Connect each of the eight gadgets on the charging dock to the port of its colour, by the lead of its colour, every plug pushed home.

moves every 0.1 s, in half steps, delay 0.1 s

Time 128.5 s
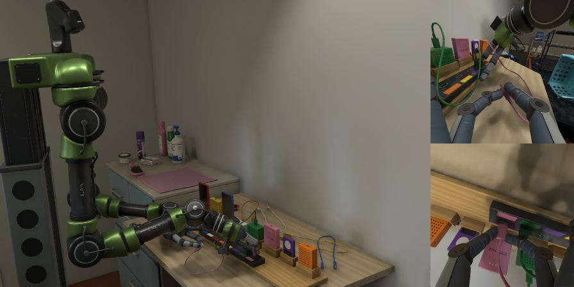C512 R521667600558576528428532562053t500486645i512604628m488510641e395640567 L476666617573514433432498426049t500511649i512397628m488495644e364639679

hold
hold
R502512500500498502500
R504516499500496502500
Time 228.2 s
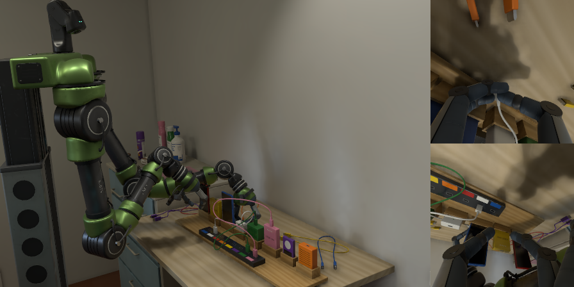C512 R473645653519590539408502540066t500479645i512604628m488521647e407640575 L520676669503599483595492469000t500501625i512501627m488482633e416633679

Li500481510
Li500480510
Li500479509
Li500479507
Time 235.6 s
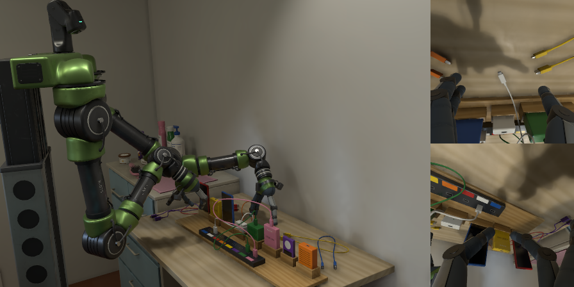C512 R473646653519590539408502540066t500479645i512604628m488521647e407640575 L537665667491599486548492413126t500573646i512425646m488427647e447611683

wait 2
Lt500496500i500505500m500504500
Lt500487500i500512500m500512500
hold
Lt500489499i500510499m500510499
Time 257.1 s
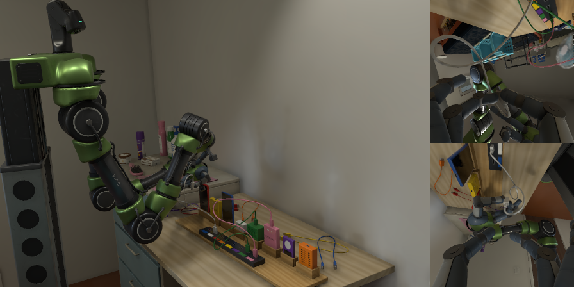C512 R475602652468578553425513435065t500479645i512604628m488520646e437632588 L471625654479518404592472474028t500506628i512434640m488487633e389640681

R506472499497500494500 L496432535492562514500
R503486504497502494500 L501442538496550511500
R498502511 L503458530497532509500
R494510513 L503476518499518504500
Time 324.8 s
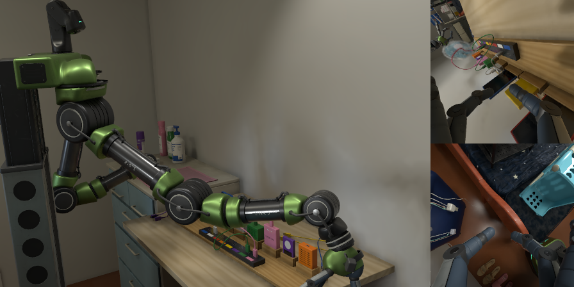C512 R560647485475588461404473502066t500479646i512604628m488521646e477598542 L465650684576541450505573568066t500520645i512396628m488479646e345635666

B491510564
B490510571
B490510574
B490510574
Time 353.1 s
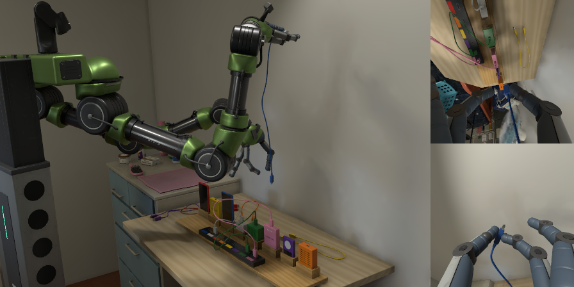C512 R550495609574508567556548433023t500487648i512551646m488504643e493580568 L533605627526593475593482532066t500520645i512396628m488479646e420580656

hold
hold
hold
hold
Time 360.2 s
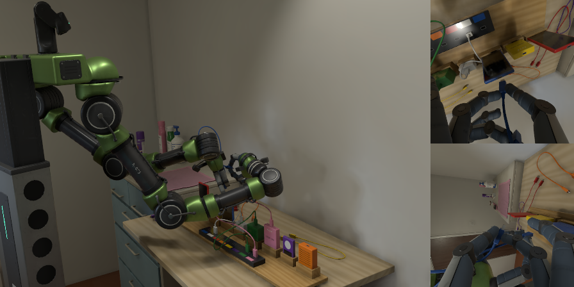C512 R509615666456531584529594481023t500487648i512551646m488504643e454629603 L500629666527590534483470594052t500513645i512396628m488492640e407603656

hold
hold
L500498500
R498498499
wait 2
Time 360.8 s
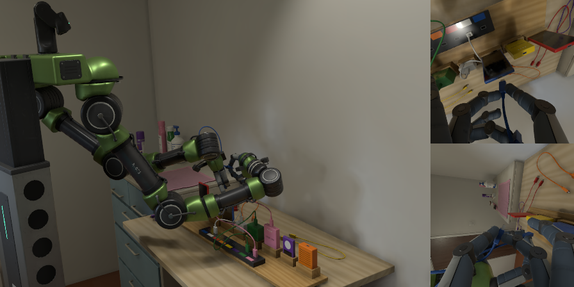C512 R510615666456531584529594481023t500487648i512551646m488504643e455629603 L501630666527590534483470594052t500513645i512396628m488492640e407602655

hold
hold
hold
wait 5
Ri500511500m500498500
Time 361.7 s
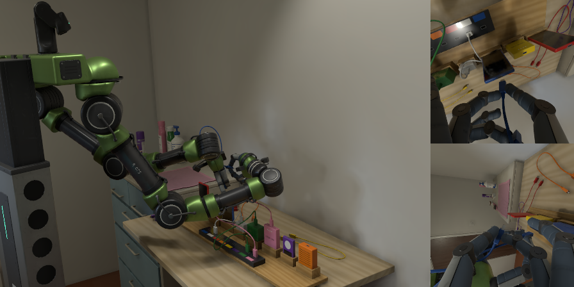C512 R510615666456531584529594481023t500487648i512551646m488504643e455629603 L501630666527590534483470594052t500513645i512396628m488492640e407602655

Rm500497501
Ri500518497m500495500
Ri500524492m500490498
Ri500522492m500485495
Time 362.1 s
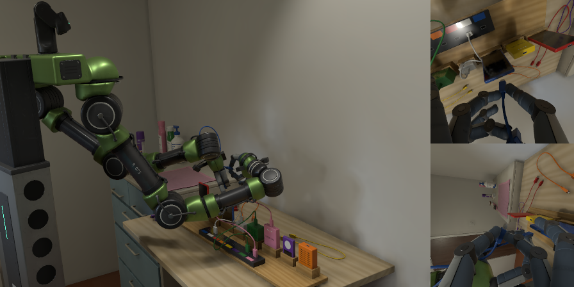C512 R510615666456531584529594481032t500489648i512569644m488507646e455629603 L501630666527590534483470594052t500513645i512396628m488492640e407602655

Ri500517494m500482491
Ri500511496m500480489
Ri500509497
Ri500509496m500482489
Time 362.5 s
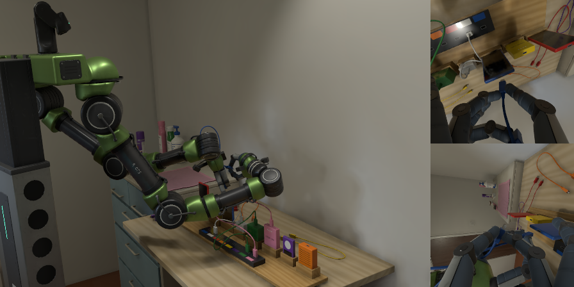C512 R510615666456531584529594481041t500487648i512587638m488504645e455629603 L501629666527590534483470594052t500513645i512396628m488492640e407602655

Ri500508495
hold
hold
hold
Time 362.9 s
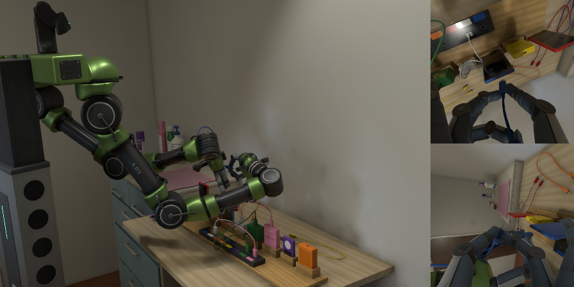C512 R510615666456531584529594481046t500487648i512596633m488503644e455629603 L501629666527590534483470594052t500513645i512396628m488492640e407602655

hold
hold
hold
hold
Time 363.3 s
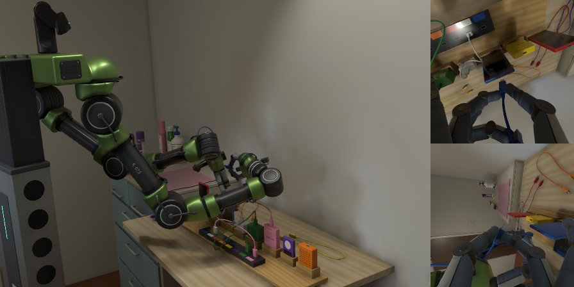C512 R510615666456531584529594481046t500487648i512596632m488503644e455629603 L501629666527590534483470594052t500513645i512396628m488492640e407602656

hold
hold
hold
hold
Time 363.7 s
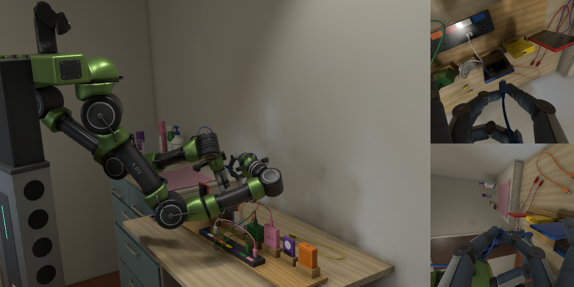C512 R510615666456531584529594481046t500487648i512596632m488503644e455629603 L501629666527590534483470594052t500513645i512396628m488492640e407602656

hold
hold
hold
hold
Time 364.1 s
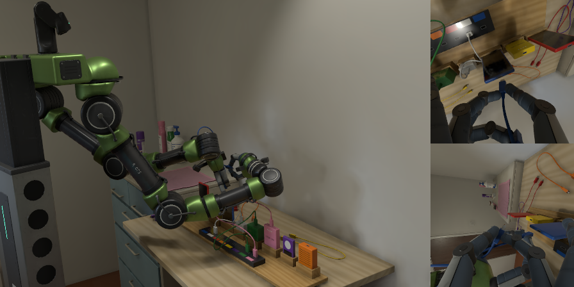C512 R510615666456531584529594481046t500487648i512596632m488503644e455629603 L501629666527590534483470594052t500513645i512396628m488492640e407602656

hold
hold
L497498503493502495500
L496498505488504493500
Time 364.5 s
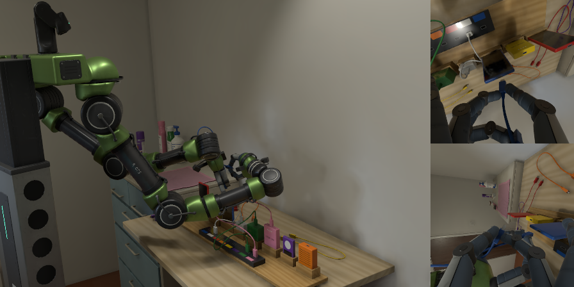C512 R510615666456531584529594481046t500487648i512596632m488503644e455629603 L501629666527590533484471594052t500513645i512396628m488492640e407603656

L495500507482504491500
L495502507480504491500
L498502506480504491500
L498500506480504491500
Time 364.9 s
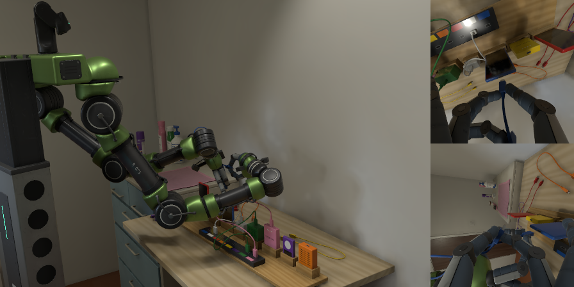C512 R510615666456531584529594481046t500486649i512596632m488503644e455629603 L501630667533592522485482597052t500513645i512396628m488492640e405607659

L498500506480504491500
L497500508480504491500
hold
L497498503
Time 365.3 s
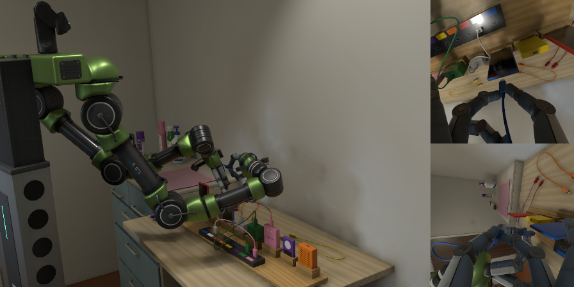C512 R510615666456531584529594481046t500486649i512596632m488503644e455629603 L501630667538592511486494599052t500513645i512396628m488492640e403610662

hold
hold
hold
hold
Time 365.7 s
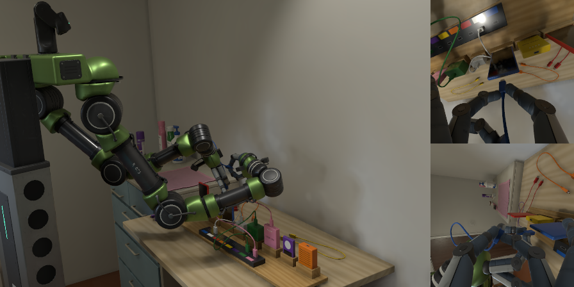C512 R510615666456531584529594481046t500486649i512596632m488503644e455629603 L501630667538592511486494599052t500513645i512396628m488492640e403610662

hold
hold
hold
hold
hold
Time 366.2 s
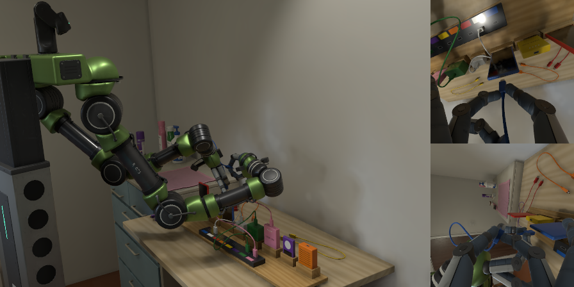C512 R510615666456531584529594481046t500486649i512596632m488503644e455629603 L501630667538592511486494599052t500513645i512396628m488492640e403610662

hold
hold
hold
hold
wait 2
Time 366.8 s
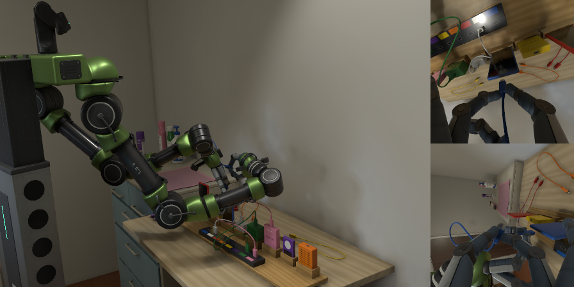C512 R510615666456531584529594481046t500486649i512596632m488503644e455629603 L501630667538592511486494599052t500513645i512396628m488492640e403610662

hold
hold
hold
hold
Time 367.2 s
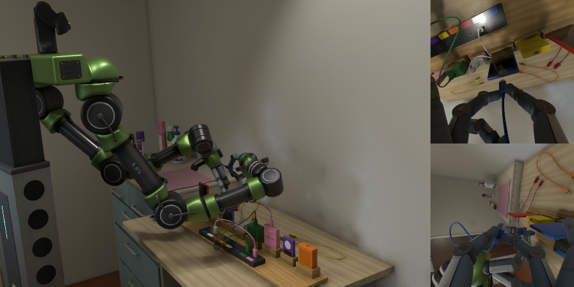C512 R510615666456531584529594481046t500486649i512596632m488503644e455629603 L501630667538592511486494599052t500513645i512396628m488492640e403610662

hold
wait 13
L497506501501504498500
L497514501501506498500
L497516501
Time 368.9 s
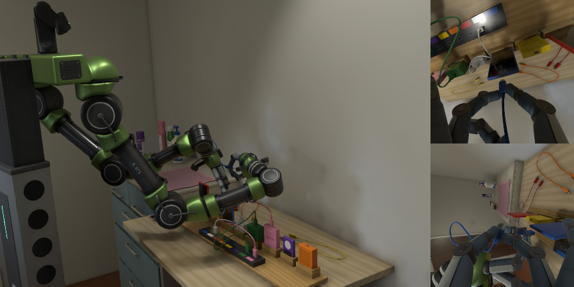C512 R510615666456531584529594481046t500486649i512596632m488503644e455629603 L501631667539592510487494599052t500513645i512396628m488492640e402611663

L498512499
L498508499501494498500
L498506499501488498500
L497506501500502500500
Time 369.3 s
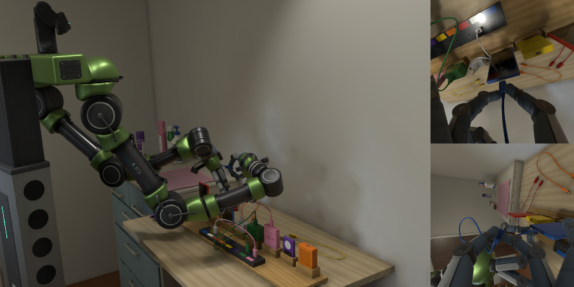C512 R510615666456531584529594481046t500486649i512596632m488503644e455629603 L501633667539591511487494599052t500513645i512396628m488492640e402611662

L497506501500518500500
L497508503500516500500
L497510501500502500500
L498510499502492501500
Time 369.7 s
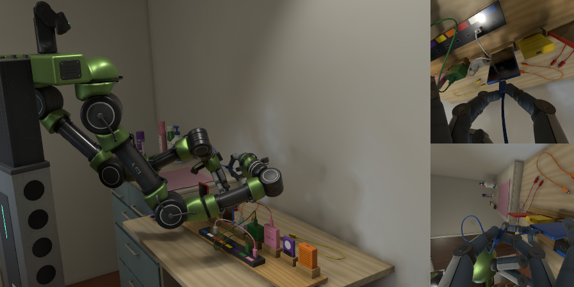C512 R509615666456531584529594481046t500486649i512596632m488503644e455629603 L501634668540591509492494600052t500513645i512396628m488492640e400613663

L498508499t500500501
Lt500500502
L496506501499500502500t500498502
Lt500489499
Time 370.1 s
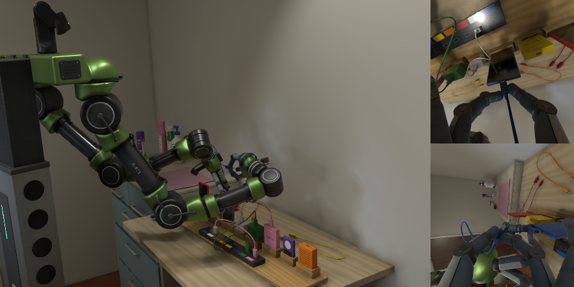C512 R510615666456531584529594481046t500486649i512596632m488503644e455629603 L501634668540591511489493599056t500521648i512396628m488499638e401612663

Lt500479494
Lt500471488
hold
Lt500489495
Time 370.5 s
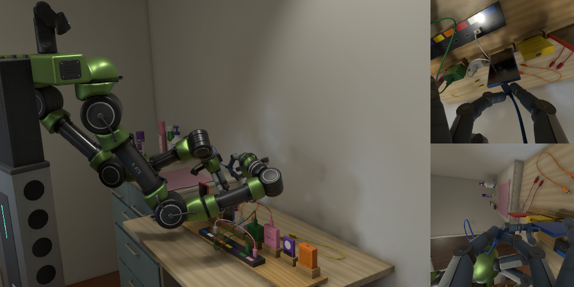C512 R510615666456531584529594481046t500486649i512596632m488503644e455629603 L501634668539591511489493599055t500519649i512396628m488498638e401612663

Lt500486492
Lt500483490
L501500504t500477488
L501502504500498500500t500471485
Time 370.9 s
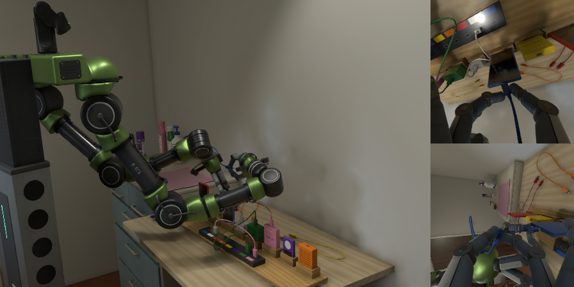C512 R510615666456531584529594481046t500486649i512596632m488503644e455629603 L501635667539591510489493599056t500520646i512396628m488498637e401612663

L501506504500494500500t500470485
L499512504500496500500
L495514502500504500500
L495516502499508502500
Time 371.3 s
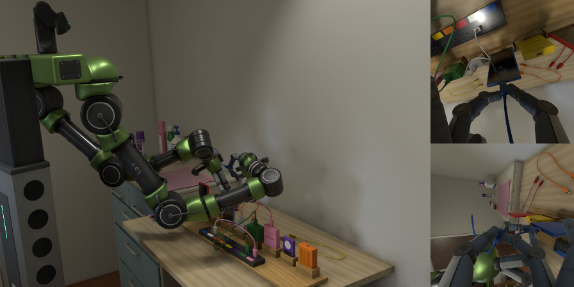C512 R510615666456531584529594481046t500486649i512596632m488503644e455629603 L502635668540591511487494599052t500514644i512396628m488493639e401612663

L497518501499502502500
L498518499
L498518499
hold
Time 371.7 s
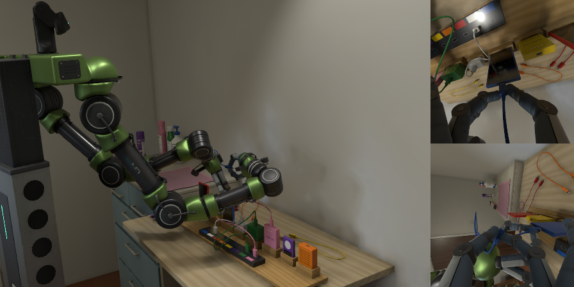C512 R509615666456531584529594481046t500486649i512596632m488503644e455629603 L502635668540591510489494599052t500513643i512396628m488492639e401612663

hold
L496512499
L496504499
L496498499
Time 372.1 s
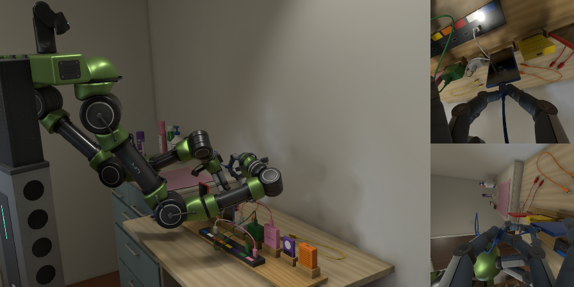C512 R509615666456531584529594481046t500486649i512596632m488503644e455629603 L502635668540591511488494599052t500513643i512396628m488492640e401612663

L498498499499502502500
hold
hold
hold
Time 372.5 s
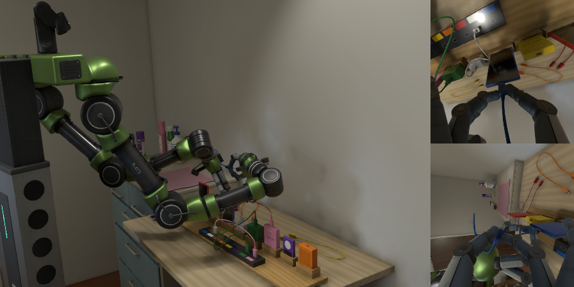C512 R510615666456531584529594481046t500486649i512596632m488503644e455629603 L502635668539591510489494599051t500512643i512396628m488491640e401612663

L501506498505496504500
L503512499509494505500
L501514498509500505500
L496518499505508504500
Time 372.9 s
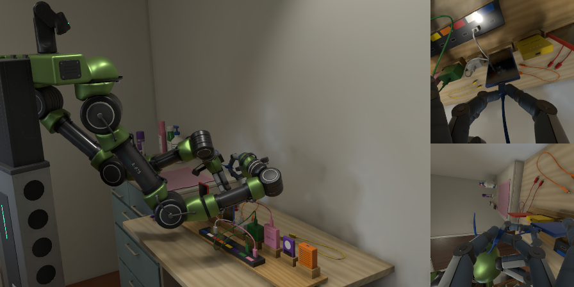C512 R509615666456531584529594481046t500486649i512596632m488503644e455629603 L502635668538592514487490599051t500512643i512396628m488491640e402610662

L496520499501506503500
L498522499499498502500
Lt500501504
L498522499499500504500t500501506
